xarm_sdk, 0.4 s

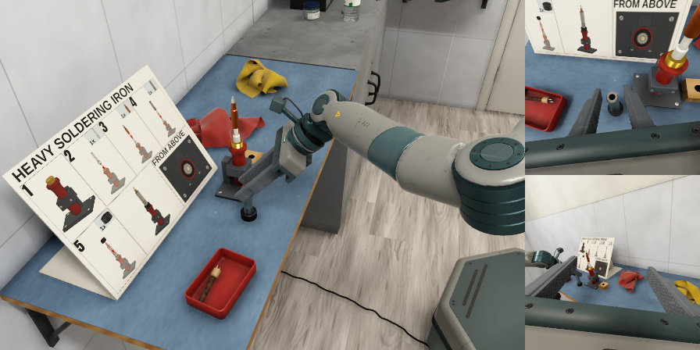R 602 -1 331, 60 80 -7, 75 -59 -29, 128. L 682 558 85, 61 32 -72, 46 -89 0, 40. Camera 225 1134 721, 45 -63 -64, -83 -55 -4
right.set_servo_cartesian([601.7, -1.4, 331.4, -104.0, -72.5, -23.5])
right.set_gripper_position(850)
left.set_servo_cartesian([681.5, 558.4, 84.8, -180.0, -43.7, 27.5])
left.set_gripper_position(267)

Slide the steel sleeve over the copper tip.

right.set_servo_cartesian([601.7, -1.5, 331.5, -103.7, -72.6, -23.7])
left.set_servo_cartesian([680.8, 558.2, 55.7, -180.0, -43.6, 28.0])
